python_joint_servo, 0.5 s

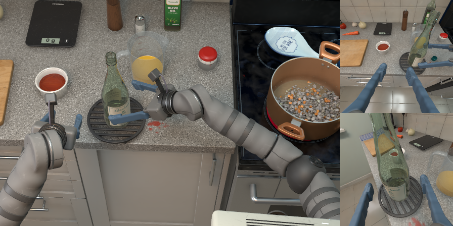R joints 70 -6 -66 64 -130 51 -18, 652 297 119, 36 78 -51, 91 -42 0, 124. L joints 16 68 16 129 -149 105 168, 513 440 233, 76 0 -64, -11 -99 -13, 53. Camera -270 186 1394, 57 -1 -82, 0 -100 2
right.servo_j([1.215, -0.110, -1.144, 1.110, -2.277, 0.892, -0.310])
right.gripper.move(0.124)
left.servo_j([0.275, 1.189, 0.281, 2.254, -2.608, 1.829, 2.925])
left.gripper.move(0.053)

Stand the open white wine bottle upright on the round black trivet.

right.servo_j([1.279, 0.089, -1.127, 1.437, -2.304, 1.047, -0.185])
left.servo_j([0.276, 1.190, 0.279, 2.254, -2.609, 1.830, 2.926])
